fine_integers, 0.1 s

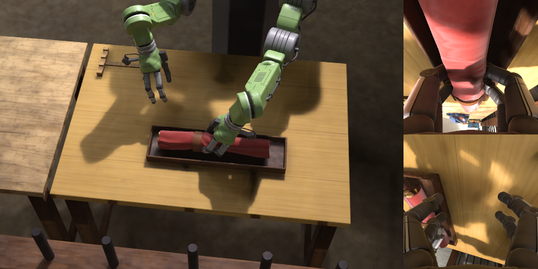R 474 -240 84, 24 26 -93, -97 -3 -26, 88, tips 18 -52 147, 18 52 146, -18 52 147, -18 -52 147. L 638 -61 35, -1 -44 -90, 100 -1 0, 3, tips 18 9 142, 18 -10 143, -18 -18 145, -18 14 144. Base. Camera 1654 54 1589, -56 -8 -83, -13 99 -1
47424,-24000,8416,-20299,18940,29,8770,1848,-5181,14670,1842,5189,14644,-1842,5171,14695,-1842,-5176,14682,63814,-6148,3523,19849,19585,-4625,293,1845,862,14248,1842,-1031,14301,-1842,-1760,14521,-1842,1365,14372,0,0,0

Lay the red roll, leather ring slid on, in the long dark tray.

47416,-24005,8395,-20300,18942,31,8854,1847,-5250,14662,1842,5222,14642,-1842,5158,14686,-1842,-5210,14679,63822,-6131,2682,19831,19581,-4610,35,1826,-1055,13201,1842,1967,12494,-1842,1995,12418,-1842,-2095,12380,-2,-1,0
